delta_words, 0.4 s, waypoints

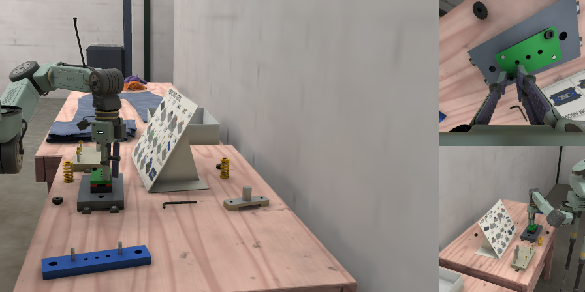R -287 414 1271, 0 100 0, 24 0 97, 18. Base. Camera 497, 1 25 97, 100 -4 0

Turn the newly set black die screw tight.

R right 2 ccw 51 B500500500
